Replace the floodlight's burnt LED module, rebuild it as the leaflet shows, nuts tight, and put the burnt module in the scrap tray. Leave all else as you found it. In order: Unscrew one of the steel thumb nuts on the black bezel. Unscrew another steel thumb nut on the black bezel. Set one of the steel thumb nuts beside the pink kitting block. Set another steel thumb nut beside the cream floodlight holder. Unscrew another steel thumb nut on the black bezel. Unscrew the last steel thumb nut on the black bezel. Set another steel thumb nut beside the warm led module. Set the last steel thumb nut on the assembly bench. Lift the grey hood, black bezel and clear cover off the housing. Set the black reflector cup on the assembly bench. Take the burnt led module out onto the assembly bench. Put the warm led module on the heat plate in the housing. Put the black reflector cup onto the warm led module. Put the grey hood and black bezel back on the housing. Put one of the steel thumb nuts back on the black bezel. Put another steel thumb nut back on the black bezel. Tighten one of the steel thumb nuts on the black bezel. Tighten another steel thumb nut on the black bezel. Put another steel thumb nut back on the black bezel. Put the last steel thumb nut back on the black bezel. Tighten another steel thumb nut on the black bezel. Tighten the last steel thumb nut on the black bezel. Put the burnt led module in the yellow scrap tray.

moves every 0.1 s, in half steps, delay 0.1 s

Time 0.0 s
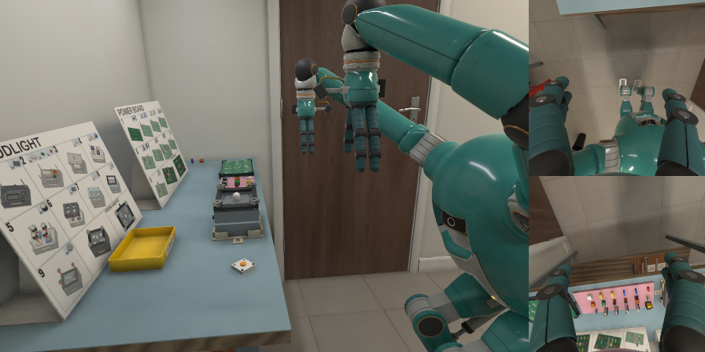C516 R536547499500600501494501400126t500425646i512574647m488574647e591514544 L546530388500600500505500600126t500575645i512426647m488426647e584507335

hold
R500494500 L500494500
R502480501e491500501 L503480499e506478500
R503464499e487494501 L504464500e511460500
R503452499499500502500e488482497 L504452502e509452504
R502446501e488478493 L500446500499500502500e505454509
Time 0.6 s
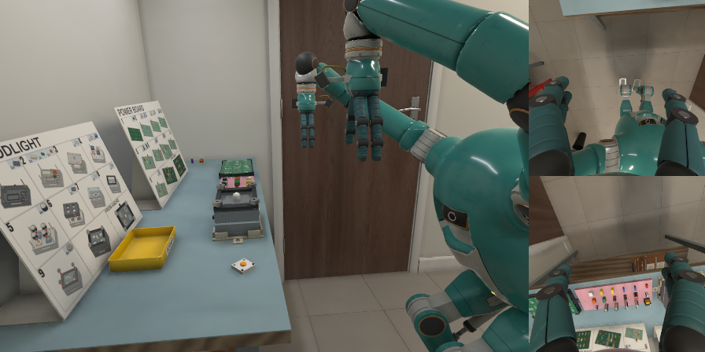C516 R537539498500600500494500400126t500425646i512574647m488574647e589512543 L546522388500600500505500600126t500575645i512426647m488426647e585500335

R499448502e490474492 L498448499e506456507
R498458499e492472493 L500458500e505458504
R498462499e498466495 L500462500e506458502
R500460500e502462494 L497460501e505458504
R500462500e502462494 L497462501e505460504
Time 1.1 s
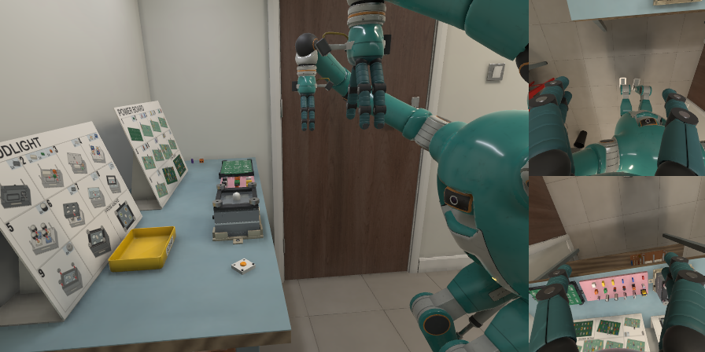C516 R537527499499600500494500400126t500425646i512574647m488574647e588503542 L546510388499600500505500600126t500575645i512426647m488426647e587488337

R498472499e503464497 L498472499501500498500e504464500
R497490501501500498500e503478499 L496490498e502478496
R497500501
hold
hold
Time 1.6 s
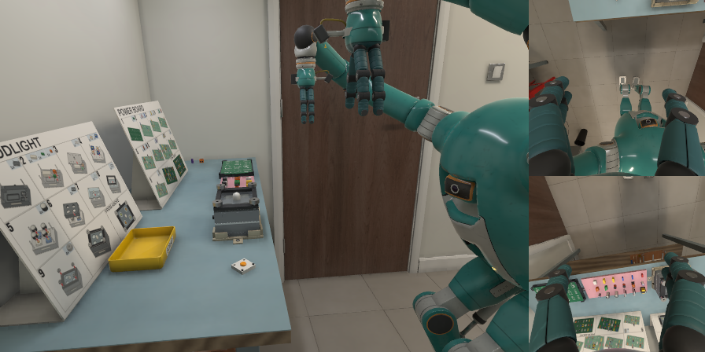C516 R536524499501600501494501400126t500425646i512574647m488574647e588498541 L546507388500600500505500600126t500575645i512426647m488426647e587483337

hold
hold
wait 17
R500498500t500502500i500498500m500498500 L500498500t500497500i500503500m500503500
R500496500t500511500i500489500m500489500 L500496500t500489500i500511500m500511500
Rt500512500i500488500m500488500e504492500 Lt500488500i500512500m500512500
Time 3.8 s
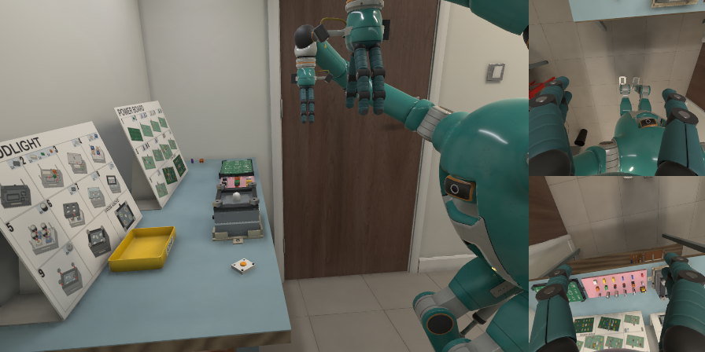C516 R536523499500600501494501400126t500426646i512572647m488572647e588498541 L546506388500600500505500600126t500573646i512428647m488428647e587483337

Rt500511500i500489500m500489500 Lt500489500i500511500m500511500
Rt500508499i500490499m500490499 Lt500492500i500511500m500511500
Rt500506500i500489500m500489500 L500500500t500494500i500511500m500511500
Rt500505500i500489500m500489500 Lt500495500i500511500m500511500
Rt500506500i500488500m500488500 Lt500494500i500511500m500511500 B503499501
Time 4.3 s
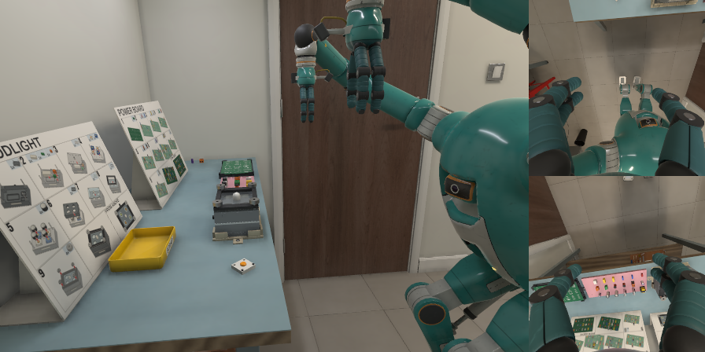C516 R536523499500600501494501400095t500442646i512554647m488554647e588497541 L546506388500600500505500600094t500558646i512446647m488446647e587483337

Rt500507500i500489496m500489496 Lt500493500i500511496m500511496 B512497503
Rt500508499i500489491m500489491 Lt500492500i500511492m500511492 B525495506
Rt500508500i500487485m500487485 Lt500492500i500512486m500512486 B537492509
Rt500509497i500488487m500488487 Lt500491497i500512487m500512487 B547490512
Rt500509494i500489492m500489492 Lt500491493i500511491m500511491 B554488514
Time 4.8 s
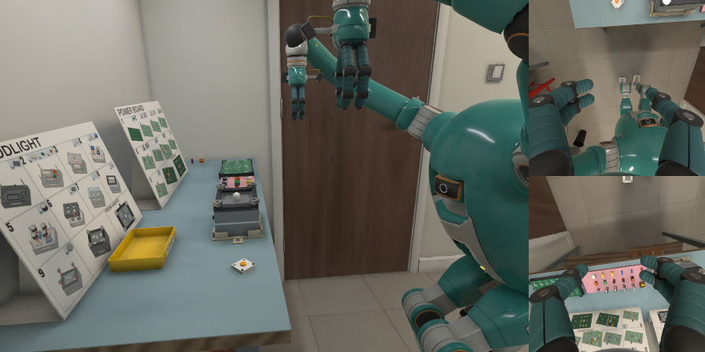C516 R523523499500600501496501400066t500452645i512535636m488535636e571497543 L535506388500600500503500600066t500548646i512465637m488465637e575483339

Rt500509490i500490497m500490497 Lt500491490i500510496m500510496 B559487515
Rt500512486i500496499m500496499 Lt500490487i500504499m500504499 B561486515
Rt500511490i500496500m500496500 Lt500489490i500505500m500505500 B561486515
Rt500509494i500498500m500498500 Lt500491493 B559487515
Rt500506498 Lt500493497 B554489514
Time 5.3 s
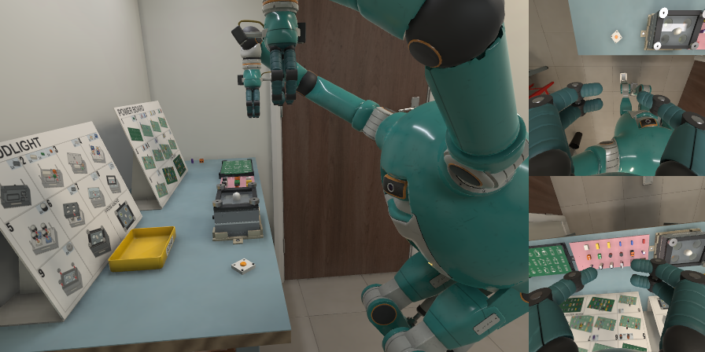C516 R487523500500600501502500400039t500469631i512525631m488525631e532497546 L505506390500600500497500600039t500532631i512475631m488475631e548483342

Rt500505499 Lt500495499i500501500m500501500 B547490512
Rt500498502i500497499m500497499 Lt500504503i500502499m500502499 B537492510
Rt500503500i500499500m500499500 Lt500497500i500500499m500500499 B525494507
Li500499500m500499500 B513497503
Ri500501500m500501500 Li500499500m500499500
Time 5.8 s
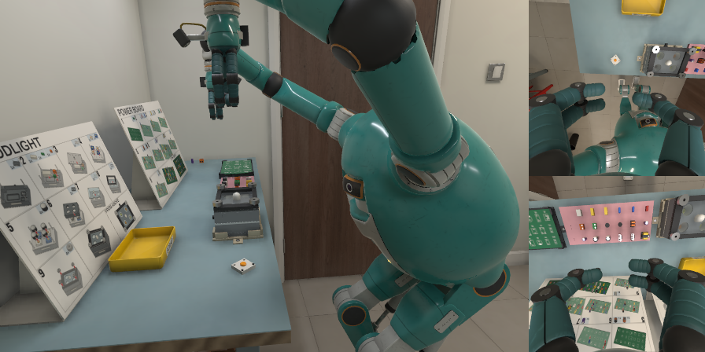C516 R464523498501600501506500400032t500473630i512522630m488522630e511497547 L486506389500600500493500600033t500528631i512478630m488478630e533483343

hold
hold
hold
hold
hold
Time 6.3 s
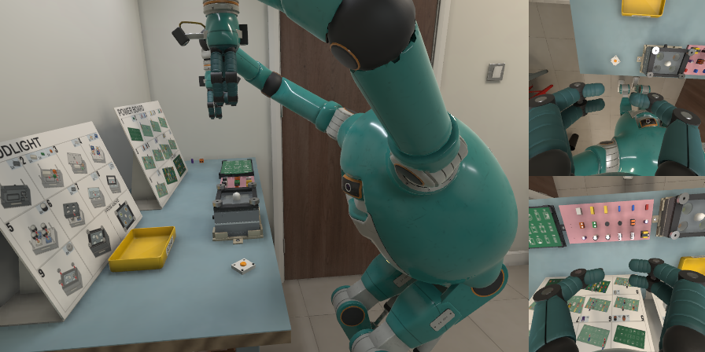C516 R464523498500600501506501400030t500476629i512523630m488523630e511497547 L486506389500600500493500600030t500524629i512477630m488477630e533483343

hold
R510500487500498500500e503492497 L494500515500516500500
R521502470500496500500e507482494 L486502533500534500500
R533502451500494500500e503482488 L478508554500556500500
R540504439500492500500 L470516568500574500500
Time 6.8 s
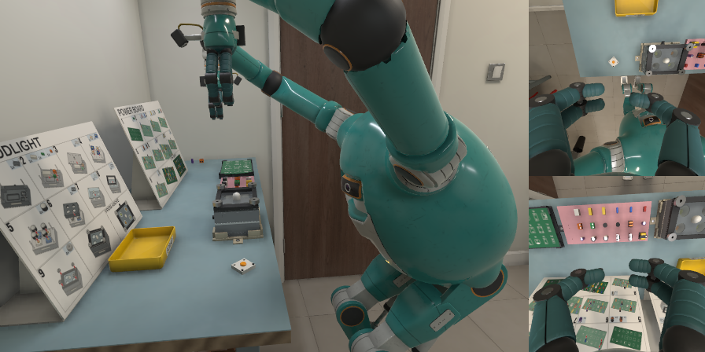C516 R467523494500600501508501400030t500476629i512523630m488523630e512495545 L484506394500600500511500599030t500524629i512477630m488477630e529483348

R547510428500490500500 L466530577500588500500
R551516424498488499500 L465546581500596500500e452518549
R551522424498488499500 L468562573500602500500e455526540
R550530425500488500500 L473574565502602501500e457538530
R547540428500490500500 L479586552502602501500e461548516
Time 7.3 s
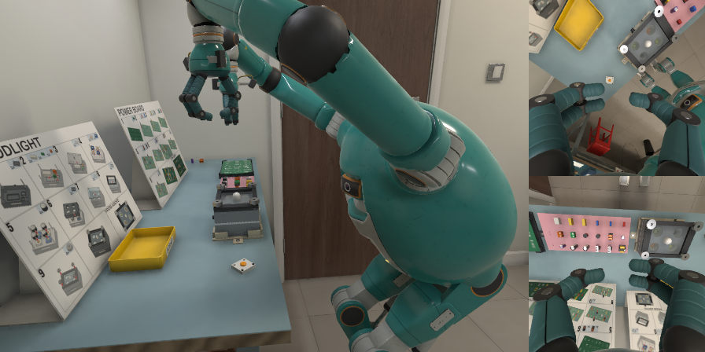C516 R480527474500600501518501402030t500476629i512523630m488523630e508493538 L476518414500600499583500556030t500524629i512477630m488477630e516489360

R544550434498490499500 L484594539502602501500e465552505
R538562444498488499500 L489598528502602501500e472552495
R529574456498488499500 L492598520502600501500
R519576469498490499500 L495588511500590500500
R512572481500492500500 L498576506500574500500
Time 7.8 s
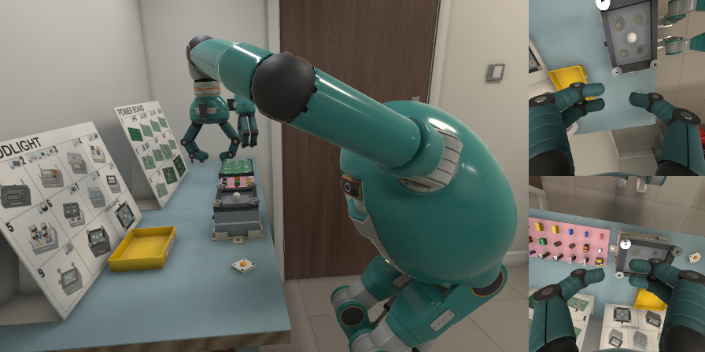C516 R491544459500600500528500404030t500476629i512523630m488523630e503497532 L472543423500600500594500466030t500524629i512477630m488477630e508504360

R506556492500494500500 L499556502502556501500
R502536496498496499500 L499538502502538501500
R500516500 L500518500500520500500
hold
hold
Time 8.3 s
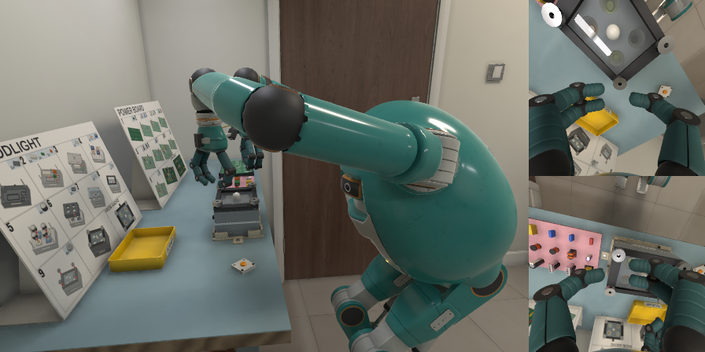C516 R492554457500600500532500405030t500476629i512523630m488523630e501501532 L472555423500600500574500433030t500524629i512477630m488477630e507509359

R500500500
R500504500 L500502500500500500500t500498500i500502500m500502500
R501516498500504500500t500503499i500497499m500497499 L501512498500508500500t500497499i500503499m500503499
R503530499500510500500t500502500i500498500m500498500 L504526495500516500500t500498500i500502500m500502500
R505546498502514501500t500504498i500496499m500496499 L505540493500522500500t500496498i500503499m500503499
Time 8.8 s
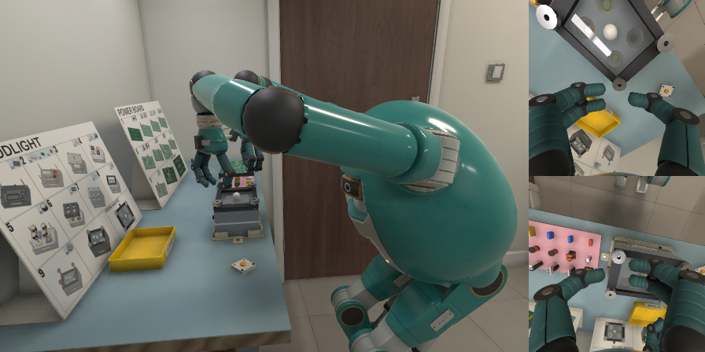C516 R492558457500600500529500404027t500478629i512521630m488521630e501502532 L472557423500600500570500428026t500522629i512479630m488479630e507511358

R505554498502514501500t500500501i500500501m500500501 L505548493500524500500t500501501i500499501m500499501e499522487
R503546499500510500500t500503499i500497499m500497499 L502544494500516500500t500497499i500503499m500503499e501518487
R500532500t500499501i500501501m500501501 L501532498500506500500t500501501i500499501m500499501e500510494
R500518500 L502516501500502500500
Lt500502501
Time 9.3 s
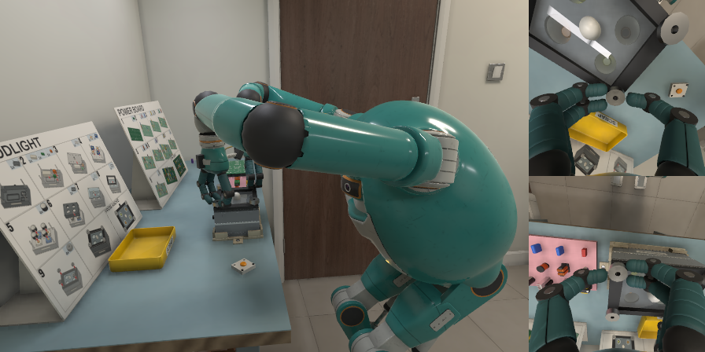C516 R493568457500600500522500402024t500479629i512520630m488520630e499506531 L473567422500600500561500420024t500521629i512480630m488480630e506515356

L500500500
hold
Rt500504500i500496500m500496500 Lt500495500i500504500m500504500
Rt500505500i500495500m500495500 Lt500494500i500505500m500505500
R500500500500498500500t500505500i500495500m500495500 L500500500500498500500i500505500m500505500
R500500500500496500500t500499500i500498500m500498500 L500500500500496500500t500499500i500505500m500505500
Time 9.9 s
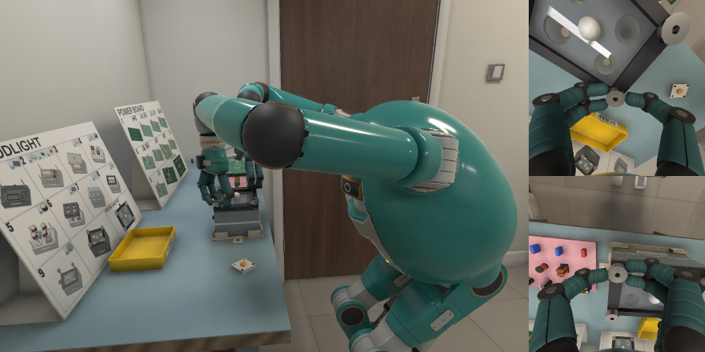C516 R493568457500600500522500402018t500481630i512517631m488517631e499506531 L473567422500600500561500421018t500518630i512483631m488483631e506515356

R500500500500492500500t500504497i500496498m500497498 L500500500500492500500t500497497i500504498m500503498
R500500500500480500500t500509494i500492495m500493495 L500500500500480500500t500491494i500508496m500507496
R500500500500462500500t500514492i500489494m500489494e500500500 L500500500500462500500t500486491i500511493m500510493
R500498500500438500500t500512493 L500498500500440500500t500488492i500510494
R500498500500420500500t500513493i500489495m500489495 L500498500500420500500t500487493i500511495m500511495
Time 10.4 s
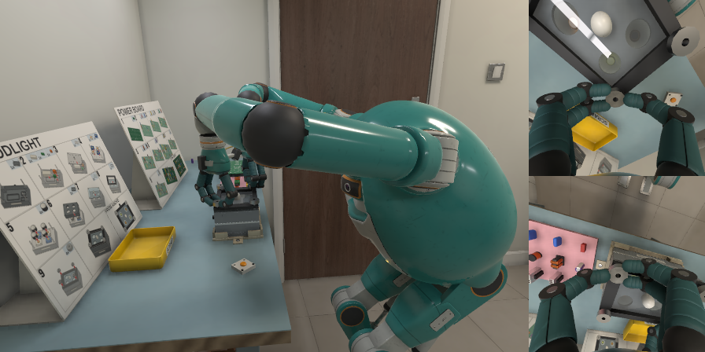C516 R493568457500600500550500413013t500484628i512514629m488514629e499507532 L473567422500600500581500442013t500516628i512485629m488485629e507514356

R500498500500400500500 L498498499500402500500
R501498498500388500500 L498498499500390500500i500511495e503484503
R503498499502382501500m500489495 L498498499500384500500
R502498501502382501500t500512494i500491496m500490496e496510498 L499498497500382500500
R502498501500380500500 L499498497500380500500t500488494i500510496m500509496
